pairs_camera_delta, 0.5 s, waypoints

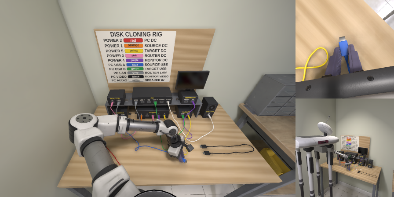R 188 331 614, 37 85 38, -53 53 -67, 16. Base. Camera 673, 0 -79 -61

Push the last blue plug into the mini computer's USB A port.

position x=-54 y=-104 z=-37 rotation rx=-0.4 ry=-24.3 rz=-18.8 grip=-16 | base forward=+0 left=+0 turn_left=+0.0
